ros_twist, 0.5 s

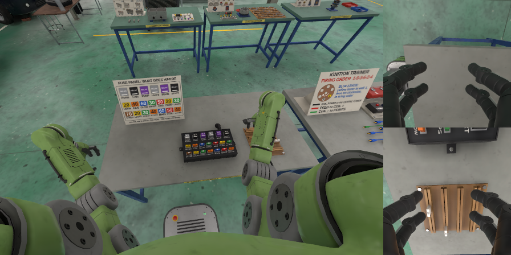R 475 -410 146, 0 -9 -100, 100 -1 0, 69, tips 18 -43 147, 18 43 147, -18 43 146, -18 -43 147. L 416 463 130, 0 0 -100, 100 1 0, 60, tips 19 38 147, 18 -38 147, -18 -37 147, -18 38 146. Base. Head -7 56. Camera 104 -8 817, 55 -7 -83, -12 -99 0

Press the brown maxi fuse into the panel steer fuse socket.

right_twist: {linear: {x: 0.006, y: -0.067, z: 0.005}, angular: {x: 0.16, y: 0.01, z: -0.02}}
right_gripper: {position: 0.070}
right_thumb: {thumb_x: 0.000, thumb_y: 0.000, thumb_z: 0.000}
right_index: {index_x: 0.000, index_y: 0.000, index_z: 0.000}
right_middle: {middle_x: 0.000, middle_y: 0.000, middle_z: 0.000}
right_ring: {ring_x: 0.000, ring_y: 0.000, ring_z: 0.000}
left_twist: {linear: {x: 0.000, y: -0.002, z: 0.001}, angular: {x: 0.00, y: 0.00, z: 0.00}}
left_gripper: {position: 0.060}
left_thumb: {thumb_x: 0.000, thumb_y: 0.000, thumb_z: 0.000}
left_index: {index_x: 0.000, index_y: 0.000, index_z: 0.000}
left_middle: {middle_x: 0.000, middle_y: 0.000, middle_z: 0.000}
left_ring: {ring_x: 0.000, ring_y: 0.000, ring_z: 0.000}
cmd_vel: {linear: {x: 0.000, y: 0.000}, angular: {z: 0.000}}
head: {pan: 0.00, tilt: 0.00}
